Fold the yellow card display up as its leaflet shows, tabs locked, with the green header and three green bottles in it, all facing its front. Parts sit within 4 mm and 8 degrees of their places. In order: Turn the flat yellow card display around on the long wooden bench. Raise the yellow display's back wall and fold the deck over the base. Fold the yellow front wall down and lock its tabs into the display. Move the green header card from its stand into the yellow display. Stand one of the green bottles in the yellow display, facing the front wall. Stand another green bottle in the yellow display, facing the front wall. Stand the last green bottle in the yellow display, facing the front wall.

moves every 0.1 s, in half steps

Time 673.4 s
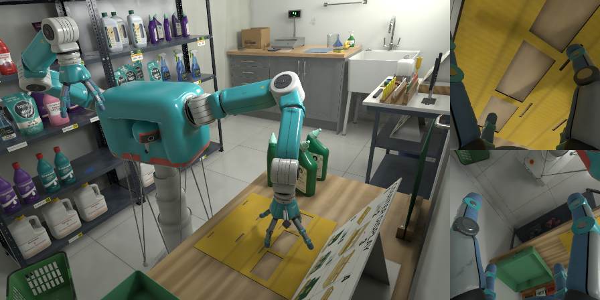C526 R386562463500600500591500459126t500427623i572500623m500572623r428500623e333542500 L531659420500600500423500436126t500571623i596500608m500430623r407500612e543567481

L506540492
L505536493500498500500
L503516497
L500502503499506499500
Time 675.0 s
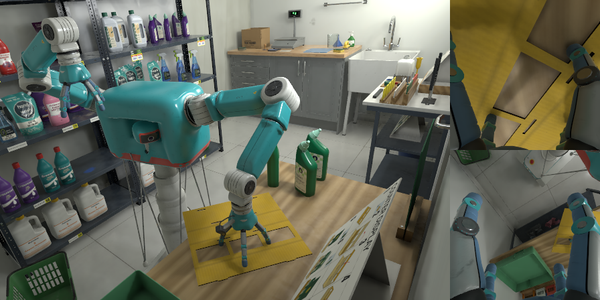C526 R386562464500600500591500459126t500427623i572500623m500572623r428500623e333542500 L500666419500600500400500507126t500571623i596500608m500428623r407500612e535568465

L468500488500536500500
L472500487500536500500m500504501
L474500486500536500500
L475500487500538500500t500499501m500504501
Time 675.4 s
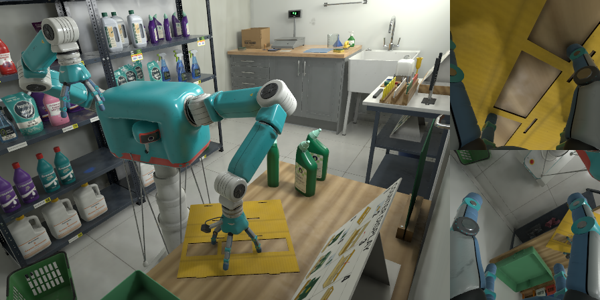C526 R386562464500600500591500459126t500427623i572500623m500572623r428500623e333542500 L494666416500600500406500533126t500571623i596500608m500430623r407500612e532568460

L478500487500538500500
L481502488500536500500
L484502488500536500500
L484502488500536500500
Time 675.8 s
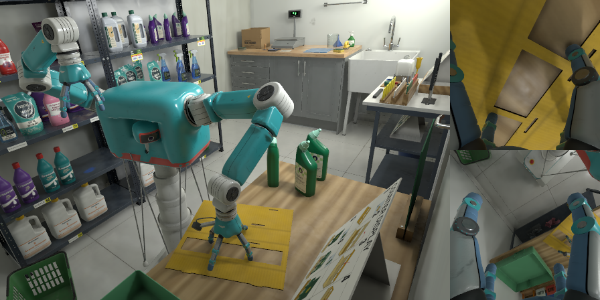C526 R386562464500600500591500459126t500427623i572500623m500572623r428500623e333542500 L490666414500600499416500555126t500570624i596500608m500430624r407500612e529569457

L485500486500538500500t500501500m500501501
L486500488500538500500m500501500
L486500491500536500500t500501499
L488500492500534500500m500501500
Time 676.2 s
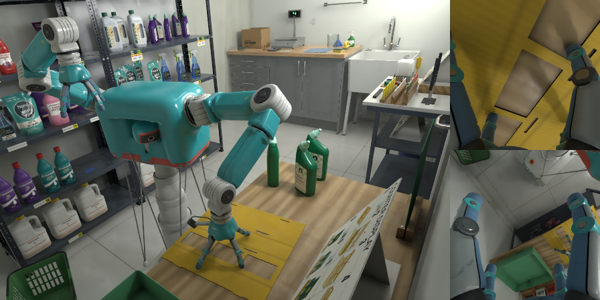C526 R386562463500600500591500459126t500427623i572500623m500572623r428500623e333542500 L486666411500600500435500576126t500571624i596500608m500431624r407500612e527570454

L488500492500534500500
L490500495500528500500
L493500498500522500500
L496500498500514500500m500500501
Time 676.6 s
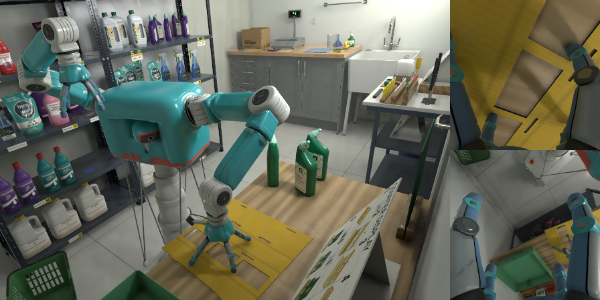C526 R386562463500600500591500459126t500427623i572500623m500572623r428500623e333542500 L484666410500600499453500588126t500571623i596500608m500430623r407500612e525570453

Lm500499500
L500490500500498500500
L501480501500492500500
L501464501500492500500
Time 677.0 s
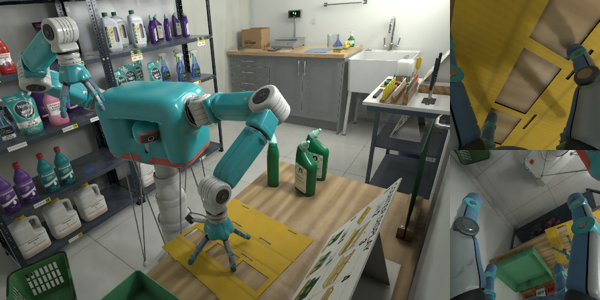C526 R386562463500600500591500459126t500427623i572500623m500572623r428500623e333542500 L484663410500600499451500587126t500571623i596500608m500429623r407500612e525570453

L501450501500494500500
L501458501
L501480501
hold
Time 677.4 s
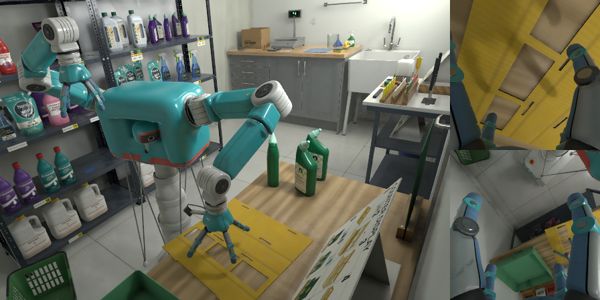C526 R386562463500600500591500459126t500427623i572500623m500572623r428500623e333542500 L484657410500600499450501586126t500571623i596500608m500429623r407500612e527568456

hold
hold
Li498500502r498500499
Li492500507m500499500r505500504
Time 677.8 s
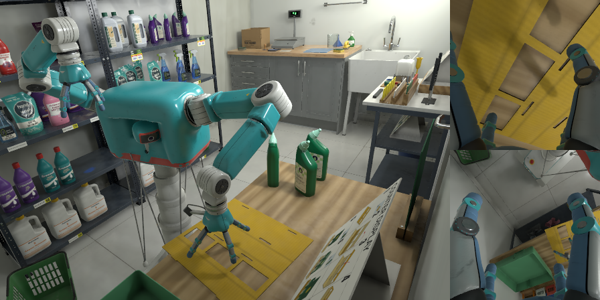C526 R386562463500600500591500459126t500427623i572500623m500572623r428500623e333542500 L484657410500600499450500586126t500571623i596500609m500429623r407500611e527568456

Lt500501501i484500512m500498500r513500509
Lt500501500i479500513r519500511
Lt500501500i483500510r516500509
Li489500505
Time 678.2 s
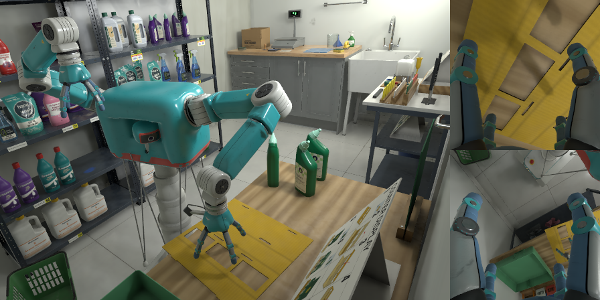C526 R386562463500600500591500459126t500427623i572500623m500572623r428500623e333542500 L484657410500600499450500586126t500572623i576500622m500427623r424500622e527568456

hold
hold
Rt500502500i499500500m500499500r501500500 L500466500t500498500i498500500m500502500r503500500
Rt500510500i490500500m500490500r510500500 L500434503t500490500i490500500m500510500r511500500
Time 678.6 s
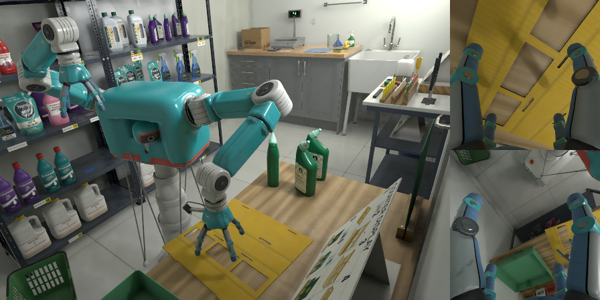C526 R386562463500600500591500459126t500429623i572500623m500572623r428500623e333542500 L484652409500600499449500586126t500571623i571500624m500429624r429500624e528567456

Rt500512500i488500500m500488500r512500500 L497406508t500488500i489500500m500511500r512500500
Rt500511500i489500500m500489500r511500500 L492386512t500489500i490500499m500510499r510500499
Rt500507499i490500499m500490499r510500499 L486378518t500493500i490500499m500510499r510500499
Rt500506500i489500500m500489500r511500500 L482378525t500494500i490500500m500511500r510500500
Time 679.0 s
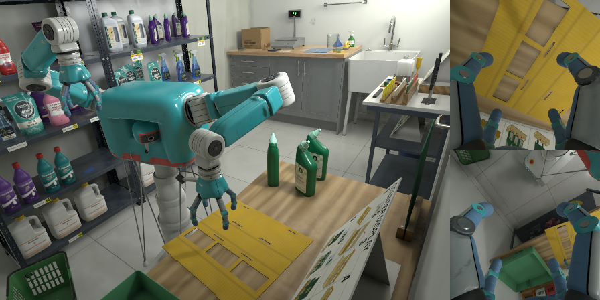C526 R386562463500600500591500459104t500441623i559500624m500559624r441500624e333542500 L482631412500600499450501586104t500559623i559500623m500441623r441500623e532562463

Rt500505500i489500500m500489500r511500500 L479376527t500495500i488500500m500512500r511500500
Rt500506500i488500500m500488500r512500500 L479378530t500495500i488500500m500512500r512500500
Rt500507500i489500500m500489500r511500500 L480390529t500494500i489500500m500512500r511500500e491474505
Rt500508500i489500500m500489500r511500500 L480402526t500493500i488500500m500512500r512500500
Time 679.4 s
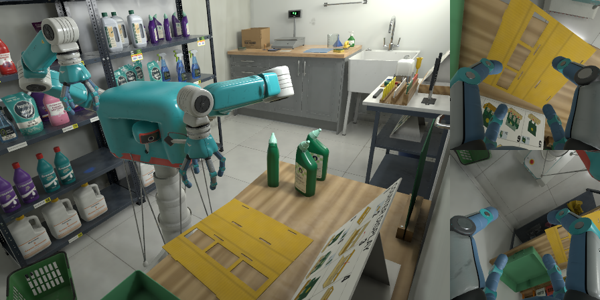C526 R386562463500600500591500459083t500449623i545500623m500545623r455500623e333542500 L477606418500600499449501586084t500552623i545500623m500455623r455500623e532558466

Rt500508500i488500500m500488500r512500500 L483418520t500492500i488500500m500512500r512500500
Rt500508500i488500500m500488500r512500500 L489436515t500491500i488500500m500512500r512500500
Rt500509500i487500500m500487500r513500500 L494464508t500491500i488500500m500512500r512500500
Rt500512500i487500500m500487500r513500500 Lt500488500i488500500m500512500r513500500
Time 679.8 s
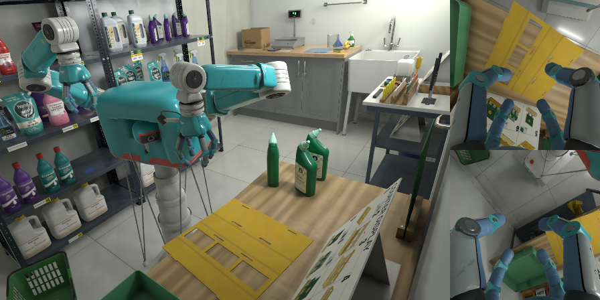C526 R386562463500600500591500459060t500458623i532500624m500532624r468500624e333542500 L474592421500600499449500586060t500542623i532500623m500468623r468500623e530555465

Rt500512500i494500500m500494500r506500500 L501498501t500488500i487500500m500512500r513500500
Rt500512500i494500500m500494500r506500500 Lt500487500i487500500m500513500r513500500
Rt500507500i497500499m500497499r503500499 Lt500487500i487500500m500513500r513500500
Rt500507497i486500495m500486495r514500495 Lt500487499i494500499m500506499r506500499
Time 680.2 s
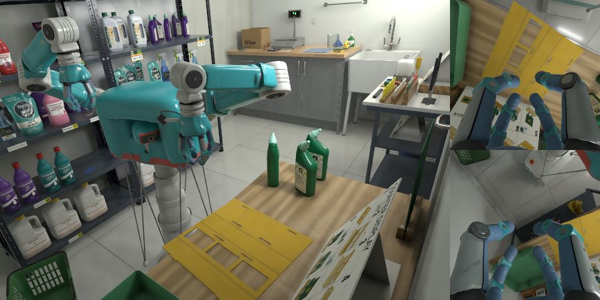C526 R386562463500600500591500459038t500472623i524500624m500524624r476500624e333542500 L474592421500600500449500586031t500527624i518500624m500482624r482500624e530555465

R500496503t500503500i499500500m500499500r501500500 Lt500487499i494500499m500506499r506500499
R501494504t500507498i492500497m500492497r508500497 Lt500497498i493500497m500507497r507500497
Rt500514494i483500491m500483491r517500491 Lt500491495i481500490m500519490r520500490
Rt500500501i502500500m500502500r498500500 Lt500496500i499500500m500501500r501500500
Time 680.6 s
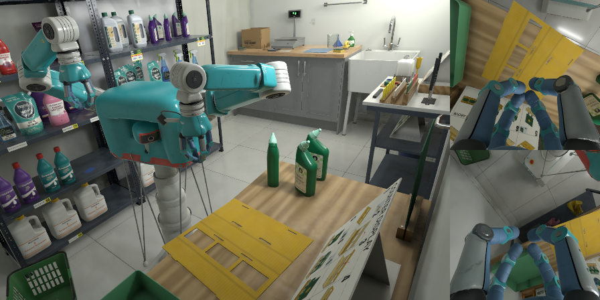C526 R386562464500600500591500459019t500481621i514500620m500514620r486500620e333542500 L474592421500600500449500586011t500516621i508500621m500492621r492500621e530555465

Rt500497502i509500503m500509503r491500503 Lt500499502
Lt500501503
Lt500498499i495500498m500505498r504500498
Lt500498500i501500501m500499501r498500501 B496500505
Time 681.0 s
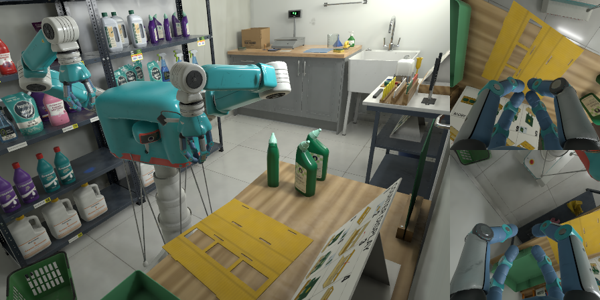C526 R386562464500600500591500459030t500478623i521500622m500521622r479500622e334542500 L474592421500600500449500586010t500513623i510500622m500490622r490500622e530555465

Ri501500501m500501501r499500501 Lt500494497i492500496m500508496r508500496 B486499518
Lt500488494i484500490m500516490r516500490 B473499534
L506494513t500501501i503500501m500497501r497500501 B463501542
L502494509 B459502550
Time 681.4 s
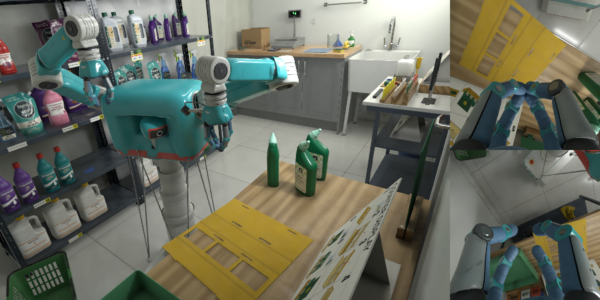C526 R398561475500600500595500469031t500478623i522500623m500522623r478500623e341542504 L491592441500600499441500581005t500510622i508500621m500491621r492500621e539555486

R499500499 B460503558
B467504555
B480505542
B493505530
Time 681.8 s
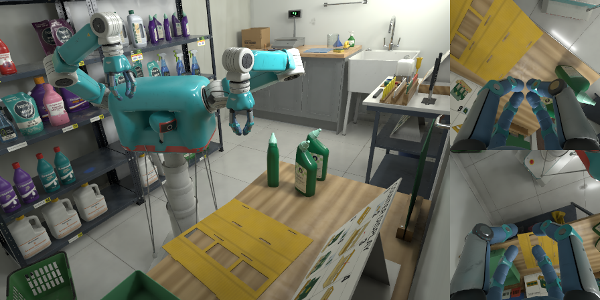C526 R411561485500600499598500479031t500478623i522500623m500522623r478500623e351542509 L506591462500600499432501574010t500512623i511500623m500488623r488500623e550555514

R499500493 B499505521
L499500496 B500505520
B500505528
B500506536
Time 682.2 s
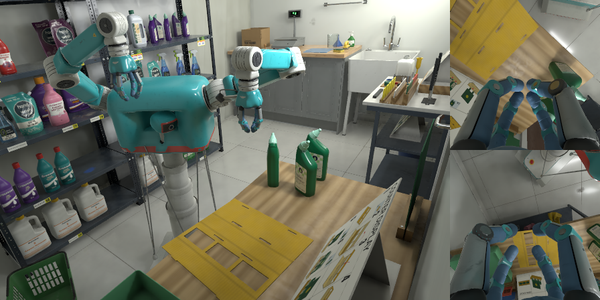C526 R416562484500600500599500486031t500478623i522500623m500522623r478500623e355542504 L513592468500600499427500568010t500512623i511500623m500488623r488500623e553555524

B500508546
B501509556
L501498501 B502510563
R501498501 B503512566
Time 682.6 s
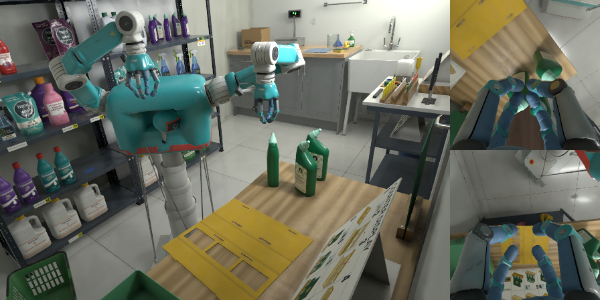C526 R430562484500600500600500504031t500478623i522500623m500522623r478500623e365542495 L529592486500600499416500555010t500512623i511500623m500488623r488500623e558555546

B503514569
B502516570
B502518570
R500496500 B502520574
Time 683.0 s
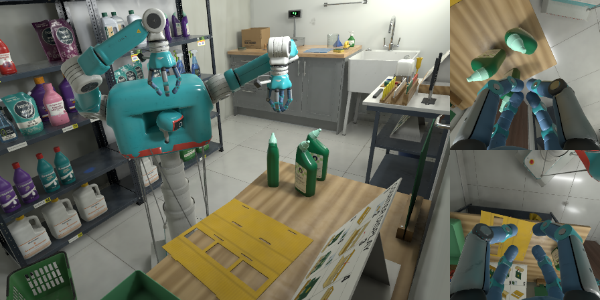C526 R448562488501600500596499527031t500478623i522500623m500522623r478500623e382542483 L543592513500600499406500533010t500512623i511500623m500488623r488500623e558555577

L501498501 B502523572
B501526565
B501528565
R499498501 B501530560
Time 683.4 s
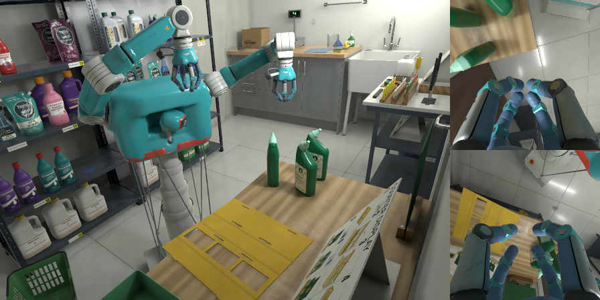C526 R465561495500600500587500549031t500478623i522500623m500522623r478500623e403542475 L552592541500600499401500510010t500512623i511500623m500488623r488500623e551555608

B500533550
B500535542
B499537537
B499539524
